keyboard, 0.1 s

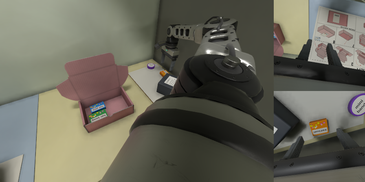R 198 409 646, 0 100 0, -40 0 91, 88. L -399 241 -38, -15 94 31, -91 0 -43, 40. Base. Head -60 45. Camera 503, 0 71 70, 100 0 0

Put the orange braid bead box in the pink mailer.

R> f12 x3
